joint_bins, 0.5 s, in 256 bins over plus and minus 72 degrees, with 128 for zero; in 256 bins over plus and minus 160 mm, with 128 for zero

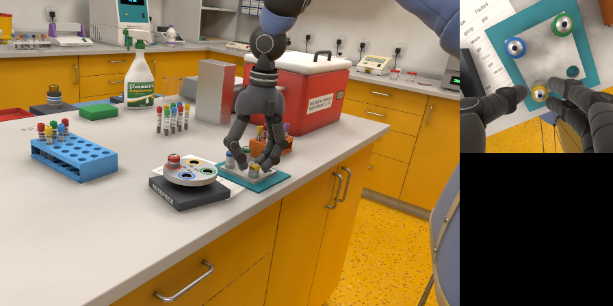R joints 124 32 -120 134 -63 14 -40, 548 -121 52, -1 0 -100, -68 -73 1, 26, tips 0 -24 175, 15 24 177, -15 25 177. Torso joints 618. Base. Camera 298 658 380, 34 -87 -36, -91 -40 10

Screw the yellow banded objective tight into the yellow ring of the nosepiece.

128 128 128 128 128 127 128 54 128 124 130 128 131 129 128 130 129 128 128 128 128
